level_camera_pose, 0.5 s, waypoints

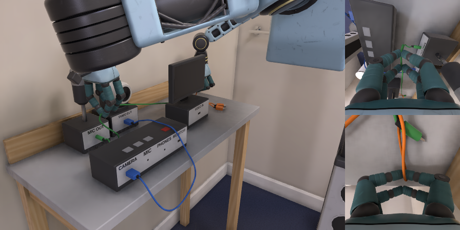R 122 401 1166, 3 100 4, -81 0 59, 0, tips 18 -4 108, 19 5 108, -19 5 108, -19 -4 107. L -166 270 659, 6 99 9, -87 0 50, 0, tips 18 2 131, 19 -7 132, -19 -7 131, -19 5 132. Base. Camera 417, 0 40 92, 100 0 0
R531600541503600504419500559000t500500500i500500500m500500500r500500500 L458568415506599509413500550000t500500500i500500500m500500500r500500500 B500500500

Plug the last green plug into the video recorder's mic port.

Rt500512489i500482483m500483483r500517484 L455568410505599509412500548000t500472481i500541467m500540467r500459465
